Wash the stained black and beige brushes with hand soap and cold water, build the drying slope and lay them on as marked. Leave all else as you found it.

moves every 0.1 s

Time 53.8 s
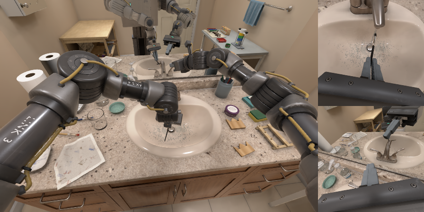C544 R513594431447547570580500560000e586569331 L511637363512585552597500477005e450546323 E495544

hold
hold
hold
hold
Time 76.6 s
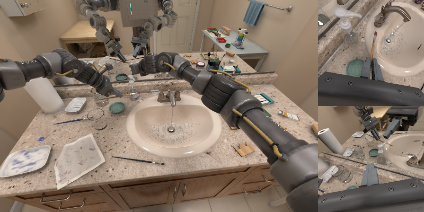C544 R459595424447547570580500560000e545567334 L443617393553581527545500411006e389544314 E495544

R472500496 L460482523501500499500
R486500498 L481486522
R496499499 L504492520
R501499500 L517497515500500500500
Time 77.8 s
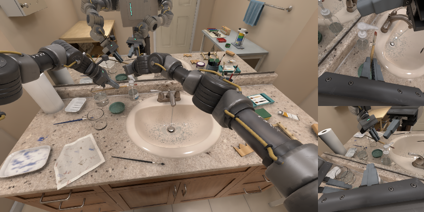C544 R453595423447547571580500560000e537566332 L440612403554580527545500411006e399544318 E495544

hold
hold
hold
hold
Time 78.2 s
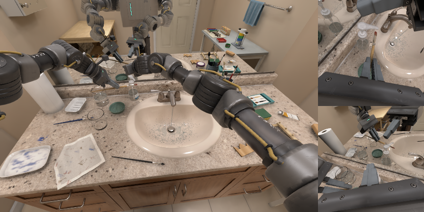C544 R453595423447547571580500560000e537566332 L440612403554580527545500411006e399544318 E495544

hold
R500505500
R500510500
R501516499
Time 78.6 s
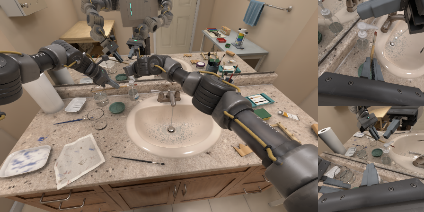C544 R453598423447547571580500560000e537567332 L440612403554580527545500411006e399544318 E495544

R502519499
R502518500
R500513500
R499510500
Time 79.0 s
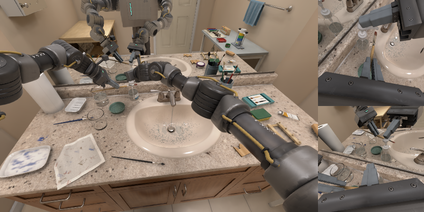C544 R453604423447547571580500560000e537570331 L440612403554580527545500411006e399544318 E495544

R500510499
R501512499
R501514500
R501515501
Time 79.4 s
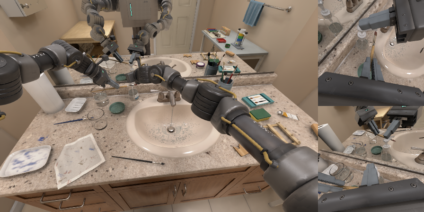C544 R453606424446545571580500560000e537572331 L440612403554580527545500411006e398544319 E495544

R501515501
hold
R501512501
R501509501
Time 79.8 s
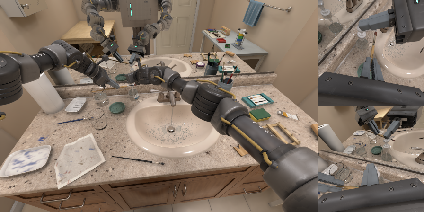C544 R453606424446545571580500560000e537573331 L440612403554580527545500411006e399544319 E495544

R501504501
R501495501
R501487501
R501480501
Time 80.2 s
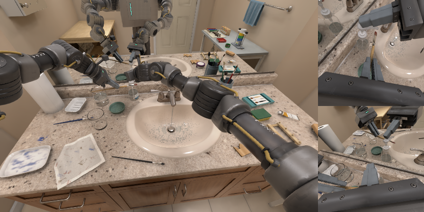C544 R454604423447546571580500560000e537571331 L440612403554580527545500411006e399544318 E495544

R500476500
R500478499
R500482499
R501490500
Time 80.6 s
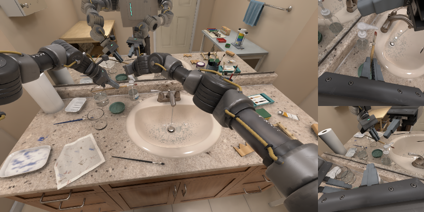C544 R453594423447547571580500560000e538565332 L440612403554580527545500411006e399544318 E495544

hold
hold
hold
hold
